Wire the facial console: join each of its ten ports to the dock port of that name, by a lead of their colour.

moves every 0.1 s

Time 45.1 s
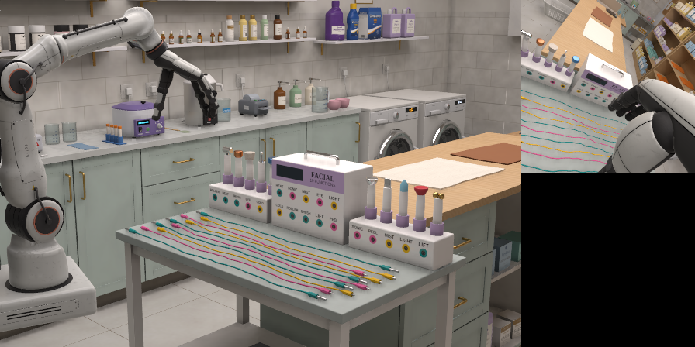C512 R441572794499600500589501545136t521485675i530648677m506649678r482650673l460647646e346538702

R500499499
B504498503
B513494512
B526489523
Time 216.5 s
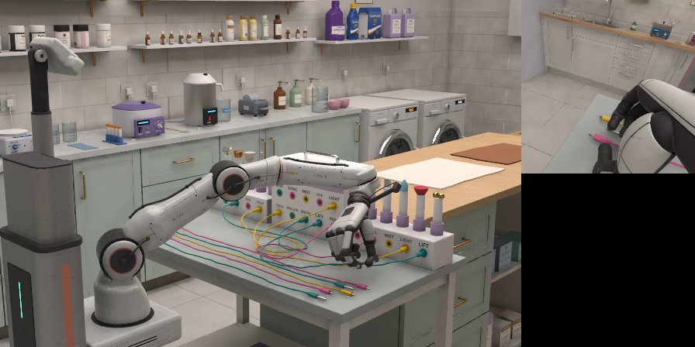C512 R569671725520589460431484430013t525542655i525592656m509562605r486557594l470555584e477612747

hold
R499499500
hold
R499500499t500503499i500497500
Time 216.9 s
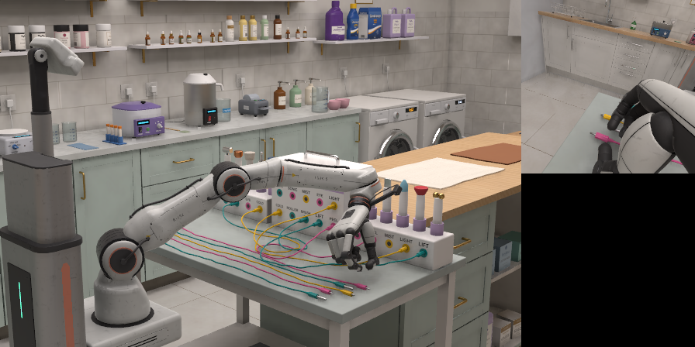C512 R569672725520589460431484430013t525542655i525591656m509562605r486557594l470555584e477613747

R495503495t500501499i500499500
R492507491t500504498i500496498m500500498r500501498l500501499
R490511489t499502500i500497500m500500501r499500500l501500500
R490513490t500501499i500497499m500500499r499500500l501500500
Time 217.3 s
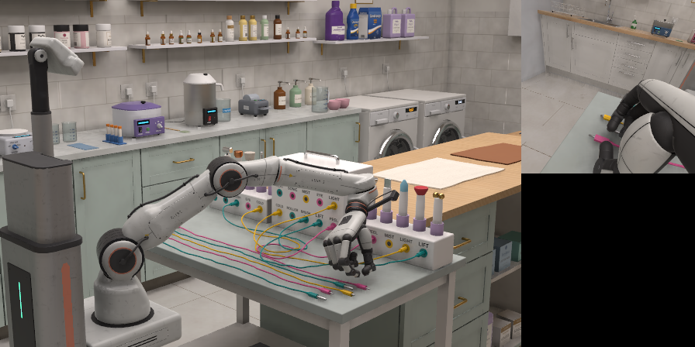C512 R566676721520589460431484430008t524546654i525588656m509561605r486557593l470555584e475609745

R493513493t500499501i500499501m500500502r500500501l500500501
R496511497t500499500i500499500m500500501
R498508499t500503500i500496499m500500498r500501498l500501498
R499504500t500504500i500495500m500501500r500500501l501500500
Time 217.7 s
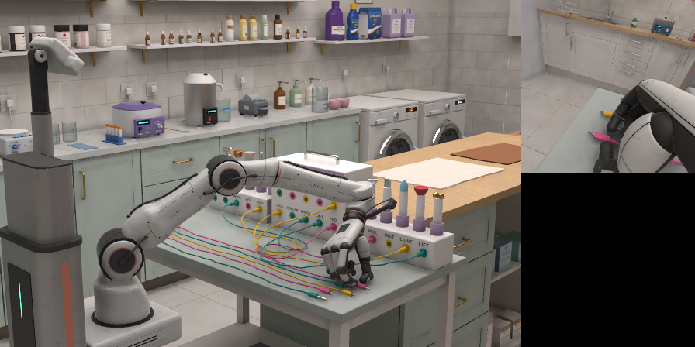C512 R565681720520589460430484430005t524547654i525586656m509561603r486557592l469556583e475607744

R499501500t500504501m500501501r500500501
Rt500503501i500496501
Rt500503500i501495500
Rt500503500i501495500
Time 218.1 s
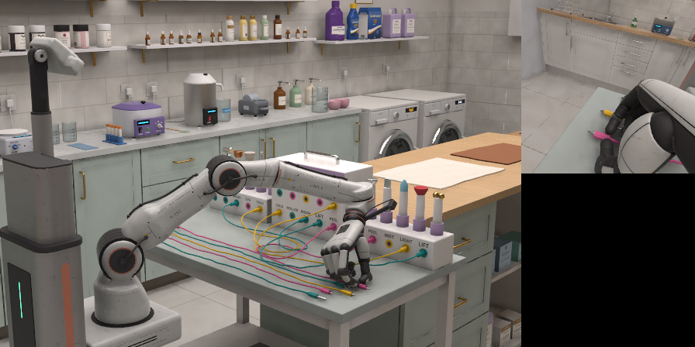C512 R565681720520589460430484430000t524551655i526581657m509562605r486557594l470555585e475608744

Rt500504500i501494500
Rt500504500i500495500
Rt500501499i500498498
Rt501504497i501495496m500500497r500500497l500501497
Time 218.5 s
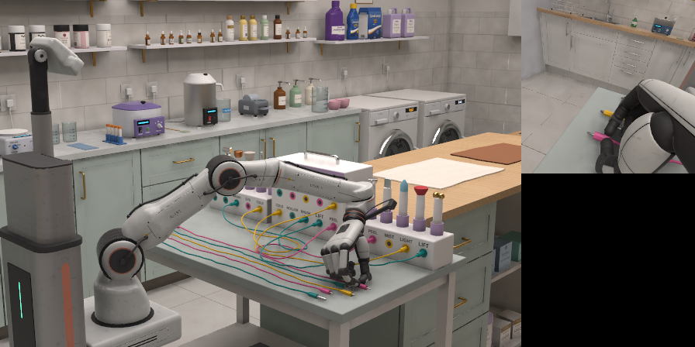C512 R565681720520589460430484430000t524552655i526579657m509562605r486557594l470555585e475608744

Rt502508495i502492494m500500495r500500496l501500496
Rr500500496l501501496
R499495500t501510495i501491495m500500495r500500496l501501496
R498489501m500500496r500500496
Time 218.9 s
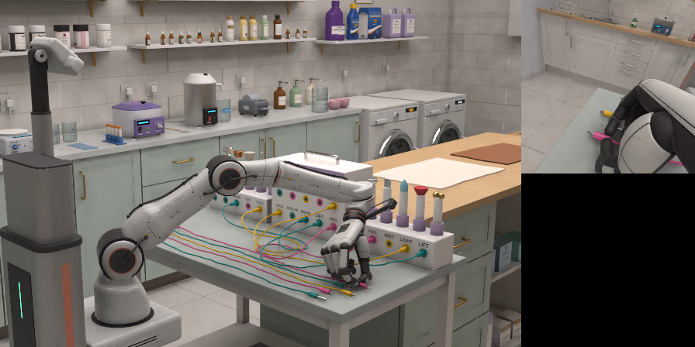C512 R565680720520589460430484430000t524552655i526579657m509562598r486557588l470557579e475608744

R497480502m500500496r500501496l500501497
R495472503501498500500m500500496r500501496l500501497
R492466506501494500500m500500496r499501496l500501497
R488462509500488500500m500500496r499501496l500501497
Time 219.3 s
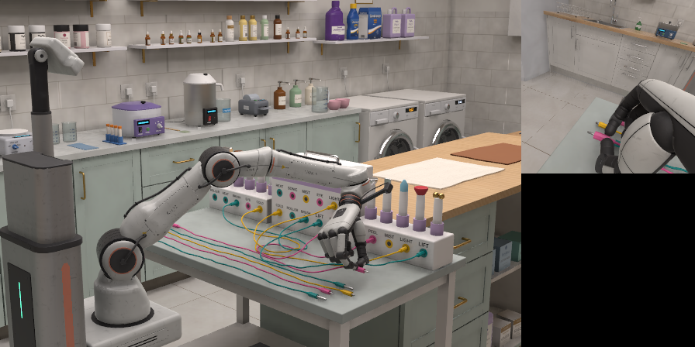C512 R563668722523590462435485425000t524552655i526579657m509562593r486558583l470558575e470602744

R485463512500484500500m500501496l500501497
R484466513500483500500r500502498
R485468513500483500500
R485470514501482501500m500501499r500502498
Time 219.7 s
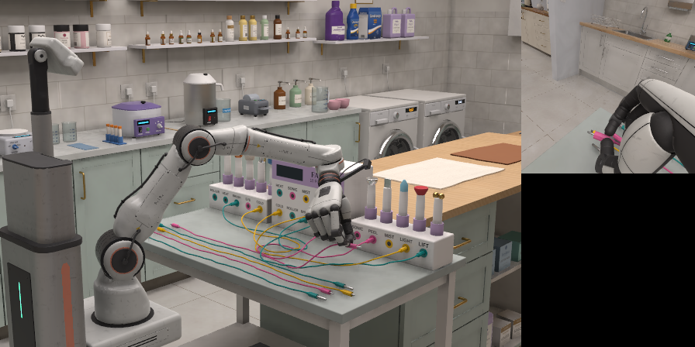C512 R558654729532590470458485411000t524552655i526579657m509563590r486560580l469559573e454586743

R484472516501482500500
R485475520501482500500
R485478524500482500500
R485484527500483500500
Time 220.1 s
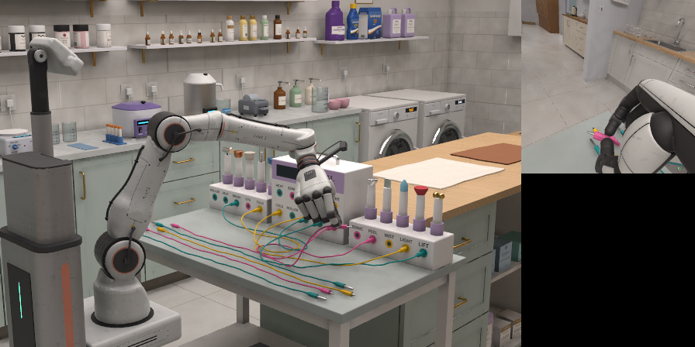C512 R552645737538590479480486403000t524552655i526579657m509564589r486561580l469559572e437576740

R485489532501482500500
R486493537501482500500
R485498542501482500500
R486502546501482500500
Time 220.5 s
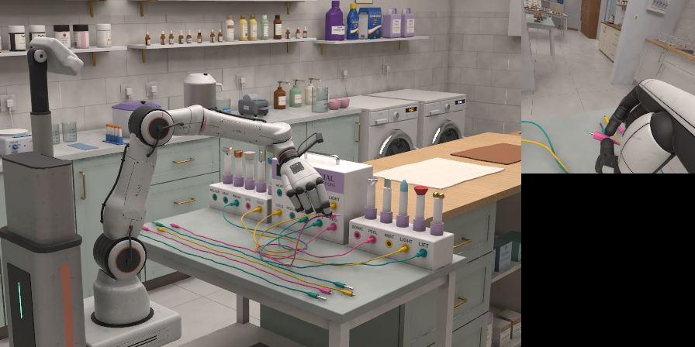C512 R546642756542590492511486402000t524552655i526579657m509564589r486561579l469559572e426572738

R486504547502482500500
R486505547502483500500
R486505548502482500500
R486506549501482501500
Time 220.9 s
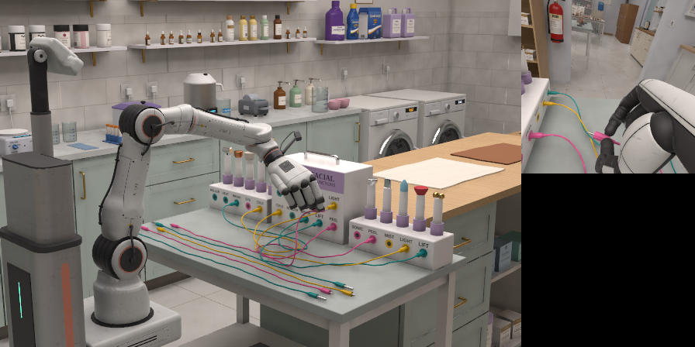C512 R540644778543590505536488408000t524552655i526579657m509564589r486561579l469559572e420571738

R486505549501482501500
R487505548502482500500
R487505548502481500500
R489505547502482500500
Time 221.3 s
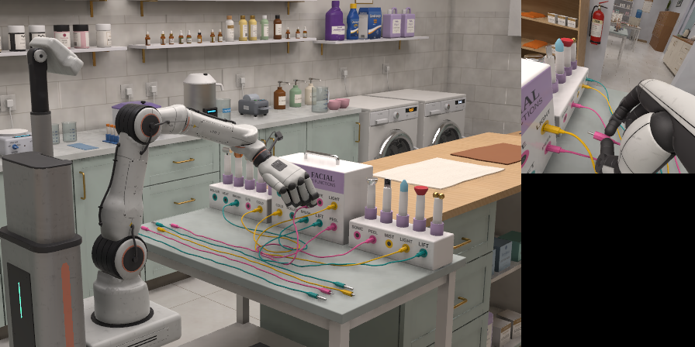C512 R535647800540590516559488420000t524552655i526579657m509564589r486561579l469559572e418571739

R494506544502485500500
R503509537502489500500
R510509527501494500500
R512508518
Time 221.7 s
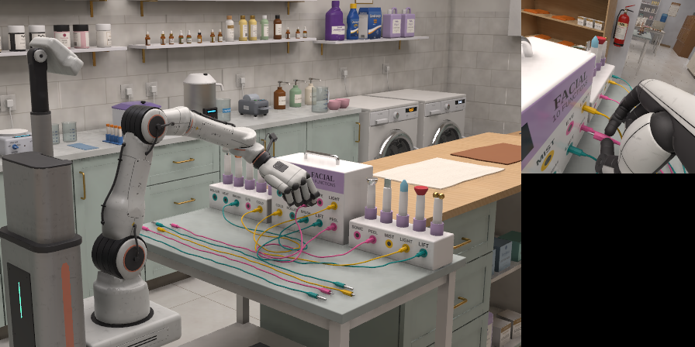C512 R536651815537590522570489429000t524552655i526579657m509564589r486561579l469559572e421572744

R509504509
R505501503
hold
R500499498501500500500
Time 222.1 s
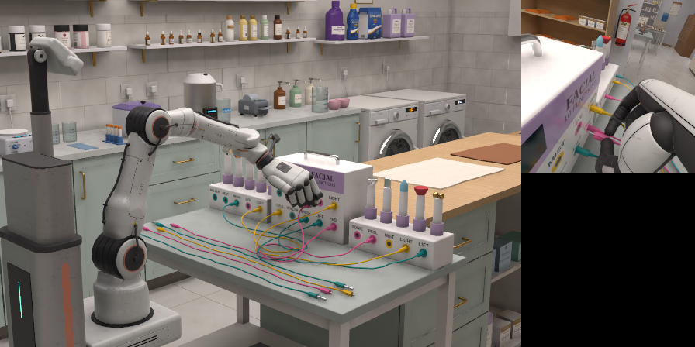C512 R538652817537590522570489429000t524552655i526579657m509564589r486561579l469559572e423573747

hold
hold
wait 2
R500499498
hold
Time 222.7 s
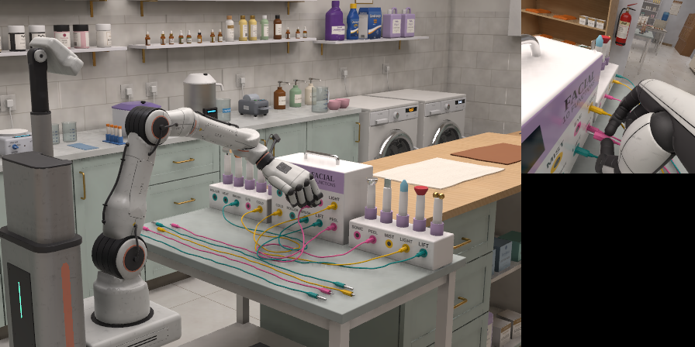C512 R538652817537590523570489429000t524552655i526579657m509564589r486561579l469559572e423573746

hold
R500499499
hold
R500499500
R502499503500499500500
R504498505
R505498505
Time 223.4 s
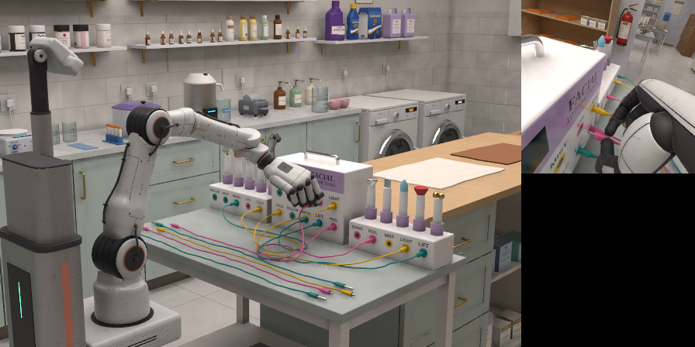C512 R539652818536590523570489430000t524552655i526579657m509564589r486561579l469559572e424574747

R504499504
R503499503
R503498503
R503499502
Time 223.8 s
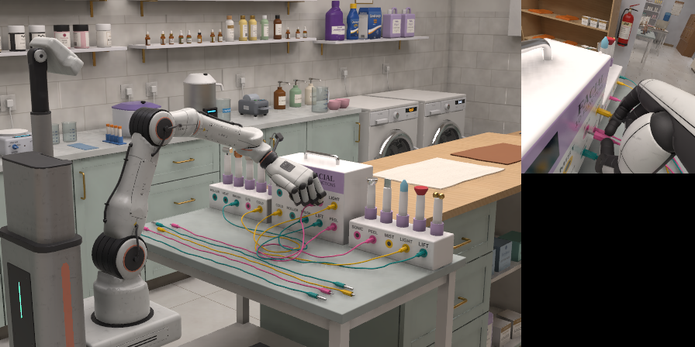C512 R541651820536590523570489430000t524552655i526579657m509564589r486561579l469559572e425575749

R503500502
R503499503
R504498504
hold
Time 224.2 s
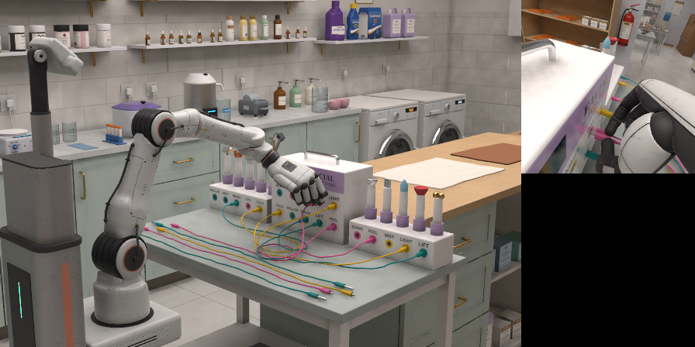C512 R542652821536590523570490430000t524552655i526579657m509564589r486561579l469559572e427575750

hold
hold
hold
hold
hold
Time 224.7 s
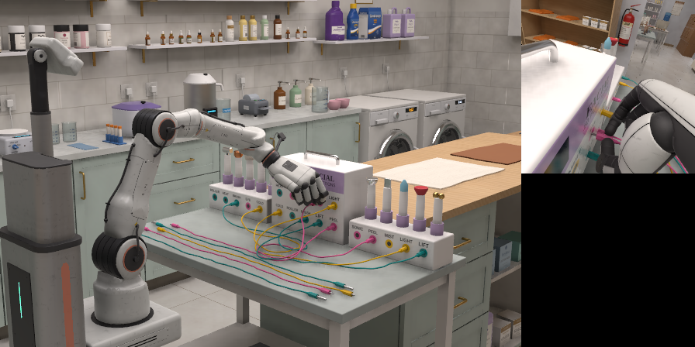C512 R543652822536590523570490430000t524552654i526579657m509564589r486561579l469559572e427576751

R500499501t502511495i502489495
R501500501t503517491i503484491m500500501r499500500
R501500502t503519490i503482490
R502499503r500501500
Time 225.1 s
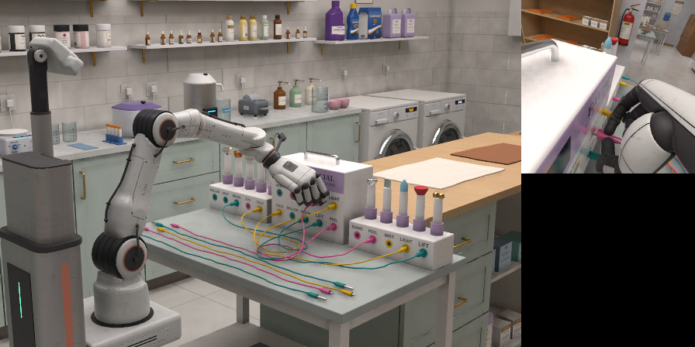C512 R543652822536590523570490429000t523553654i527579657m509564590r485560580l469559572e427576751

R503498504i502481489m500500499
R501499505
Rt507517491i496481487
hold
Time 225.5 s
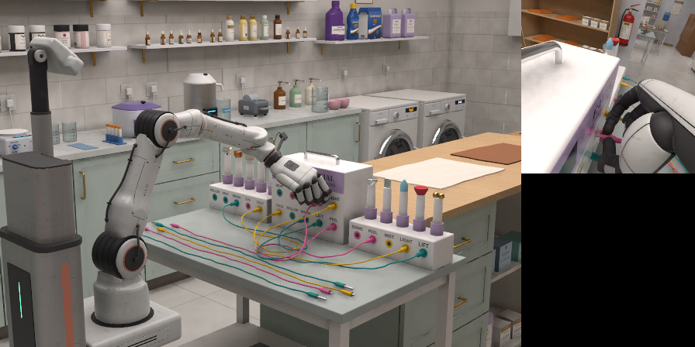C512 R544652823537590523570490429000t523554654i529580659m509564589r486561580l469559572e428576752

R499500501
hold
hold
R499499501t504519490i502478486
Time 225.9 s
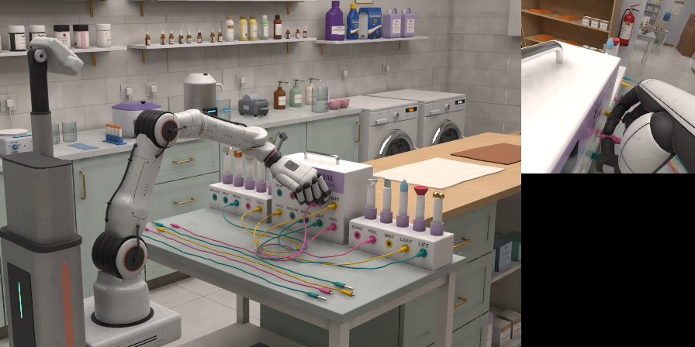C512 R544652823537590523570490429000t524553654i528580658m509564589r486561580l469559572e428576752

R500499502t505521489i503477485
R501500503t505521488
R501500503
R501499502
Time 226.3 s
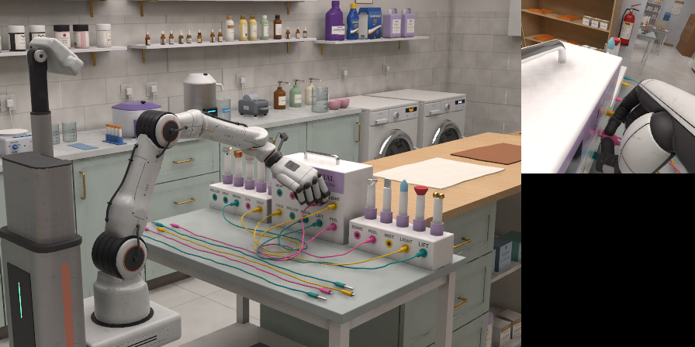C512 R545652824536590523570490429000t524553655i526579658m509564589r486561580l469559572e429577753

hold
hold
R499498500t502511494i502488493
R498498499t501500500i500499500
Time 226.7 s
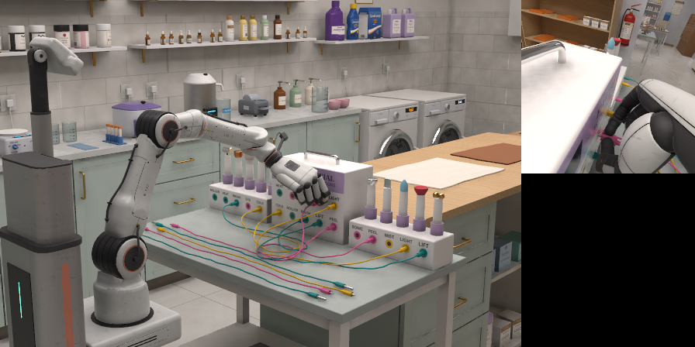C512 R545652824536590523570490429000t524553655i526579658m509564589r486561580l469559572e429577753

Rt500499500i500501500
Rt500498500i500502500
Rt500497500i500502500
R498500498t500497500i500503500
